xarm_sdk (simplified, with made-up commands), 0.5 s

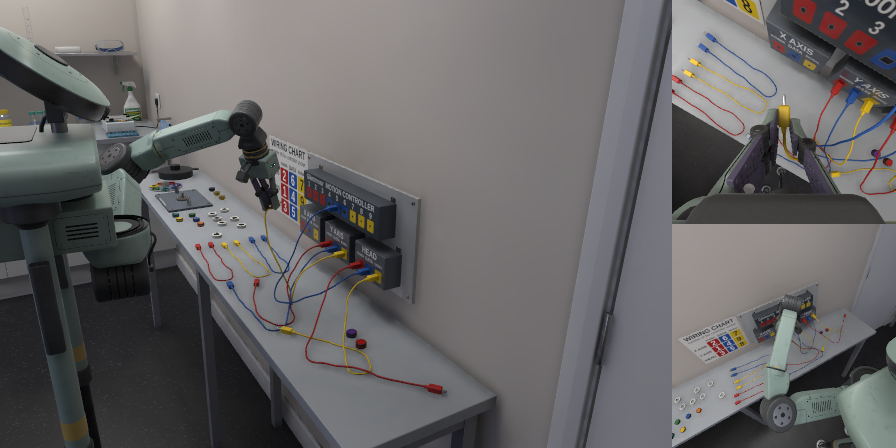R 618 192 247, 29 20 -94, 58 -81 1, 14. Base. Camera 212 -1123 678, 39 86 -34, 91 -41 1
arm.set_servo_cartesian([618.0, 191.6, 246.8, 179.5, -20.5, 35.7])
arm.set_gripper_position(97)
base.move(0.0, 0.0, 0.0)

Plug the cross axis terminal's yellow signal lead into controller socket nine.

arm.set_servo_cartesian([604.1, 63.4, 300.6, 179.7, -30.9, 8.6])
arm.set_gripper_position(0)
